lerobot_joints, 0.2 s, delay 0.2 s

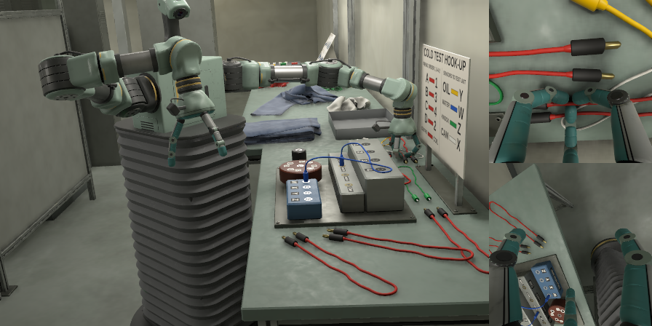R joints 121 56 -104 116 130 -106 -78, 474 -290 229, 26 -4 -97, -95 17 -26, 142, tips 0 -82 147, 71 41 147, -71 41 147. L joints 84 57 -98 54 122 -92 1, 536 555 0, 0 1 -100, -92 39 0, 9, tips 0 12 132, 10 -6 133, -13 -7 131. Torso joints 317. Base. Camera 1385 -1048 561, -68 67 -29, 71 70 -8
{"right_j1.pos": 120.5, "right_j2.pos": 55.7, "right_j3.pos": -103.7, "right_j4.pos": 115.8, "right_j5.pos": 129.8, "right_j6.pos": -106.1, "right_j7.pos": -77.7, "right_grip.pos": 100, "right_thumb_x.pos": 0.0, "right_thumb_y.pos": -81.9, "right_thumb_z.pos": 146.7, "right_index_x.pos": 70.8, "right_index_y.pos": 40.8, "right_index_z.pos": 146.7, "right_middle_x.pos": -70.8, "right_middle_y.pos": 40.8, "right_middle_z.pos": 146.7, "left_j1.pos": 84.5, "left_j2.pos": 57.1, "left_j3.pos": -98.5, "left_j4.pos": 54.1, "left_j5.pos": 122.4, "left_j6.pos": -92.2, "left_j7.pos": 0.9, "left_grip.pos": 7, "left_thumb_x.pos": 0.0, "left_thumb_y.pos": 11.9, "left_thumb_z.pos": 132.2, "left_index_x.pos": 10.3, "left_index_y.pos": -5.5, "left_index_z.pos": 132.6, "left_middle_x.pos": -12.8, "left_middle_y.pos": -6.8, "left_middle_z.pos": 131.2, "t1.pos": 316.9, "forward.pos": 0.0, "left.pos": 0.0, "turn_left.pos": 0.0}

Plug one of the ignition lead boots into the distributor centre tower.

{"right_j1.pos": 120.5, "right_j2.pos": 55.7, "right_j3.pos": -103.7, "right_j4.pos": 115.8, "right_j5.pos": 129.9, "right_j6.pos": -106.1, "right_j7.pos": -77.7, "right_grip.pos": 100, "right_thumb_x.pos": 0.0, "right_thumb_y.pos": -81.8, "right_thumb_z.pos": 146.7, "right_index_x.pos": 70.7, "right_index_y.pos": 40.7, "right_index_z.pos": 146.8, "right_middle_x.pos": -70.7, "right_middle_y.pos": 40.7, "right_middle_z.pos": 146.8, "left_j1.pos": 86.5, "left_j2.pos": 58.3, "left_j3.pos": -98.5, "left_j4.pos": 56.5, "left_j5.pos": 123.4, "left_j6.pos": -94.8, "left_j7.pos": 2.6, "left_grip.pos": 0, "left_thumb_x.pos": 0.0, "left_thumb_y.pos": 3.7, "left_thumb_z.pos": 127.2, "left_index_x.pos": -2.1, "left_index_y.pos": 1.6, "left_index_z.pos": 123.1, "left_middle_x.pos": 0.4, "left_middle_y.pos": 0.5, "left_middle_z.pos": 123.9, "t1.pos": 316.8, "forward.pos": 0.0, "left.pos": 0.0, "turn_left.pos": 0.0}
